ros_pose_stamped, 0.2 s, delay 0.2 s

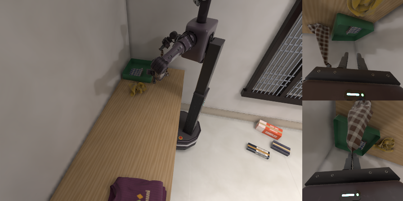R 458 -145 351, 55 15 -82, -61 75 -27, 3. L 390 190 285, 71 -55 -44, 67 71 20, 27. Base. Camera -289 1269 1145, 36 -61 -70, -85 -53 2
right_pose: {position: {x: 0.4577, y: -0.1451, z: 0.3513}, orientation: {x: -0.354, y: 0.886, z: -0.035, w: 0.299}}
right_gripper: {position: 0.0034}
left_pose: {position: {x: 0.3895, y: 0.1895, z: 0.2851}, orientation: {x: 0.362, y: 0.767, z: -0.112, w: 0.518}}
left_gripper: {position: 0.0270}
base: {forward: 0.0000, left: 0.0000, turn_left: 0.000}

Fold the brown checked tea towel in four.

right_pose: {position: {x: 0.4582, y: -0.1469, z: 0.3507}, orientation: {x: -0.354, y: 0.886, z: -0.036, w: 0.299}}
right_gripper: {position: 0.0000}
left_pose: {position: {x: 0.3892, y: 0.1893, z: 0.2852}, orientation: {x: 0.362, y: 0.767, z: -0.112, w: 0.518}}
